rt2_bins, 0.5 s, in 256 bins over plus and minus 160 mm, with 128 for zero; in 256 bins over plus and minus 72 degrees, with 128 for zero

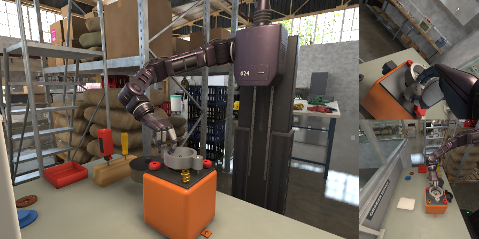R 497 -125 215, 0 16 -99, -10 98 16, 27, tips 12 20 104, 19 59 106, 5 59 105, -9 36 47, -18 35 43. Base. Camera 910 246 409, -78 -60 -18, -61 79 0

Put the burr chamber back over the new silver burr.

0 128 128 113 128 128 128 217 128 128 128 128 128 128 128 128 128 128 128 128 128 128 128 128 128 128
